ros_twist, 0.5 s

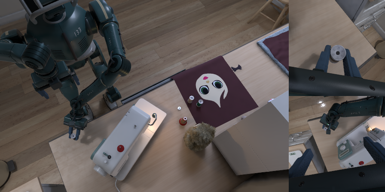R 405 -97 516, 0 0 -100, 0 100 0, 110. L 450 -195 93, 49 -51 -71, -71 -70 1, 27. Camera 841 -11 1208, -34 22 -91, 49 87 3

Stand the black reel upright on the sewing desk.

right_twist: {linear: {x: 0.000, y: 0.000, z: 0.000}, angular: {x: 0.00, y: 0.00, z: 0.00}}
right_gripper: {position: 0.110}
left_twist: {linear: {x: 0.003, y: -0.018, z: -0.091}, angular: {x: 0.00, y: 0.00, z: -0.02}}
left_gripper: {position: 0.022}
